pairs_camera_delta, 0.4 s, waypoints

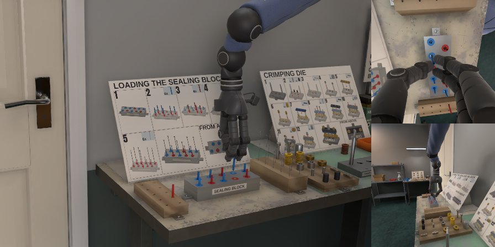R 128 81 1471, 2 98 20, 37 18 -91, 0, tips 0 -9 176, 15 10 179, -15 9 178. Base. Camera 559, 3 -96 -26

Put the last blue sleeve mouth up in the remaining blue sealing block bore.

position x=-1 y=+16 z=+4 rotation rx=+0.0 ry=+0.2 rz=+0.1 grip=+1 thumb thumb_x=+0 thumb_y=+2 thumb_z=-1 index index_x=+0 index_y=-3 index_z=-1 middle middle_x=+0 middle_y=+1 middle_z=+0 | base forward=+0 left=+0 turn_left=+0.0
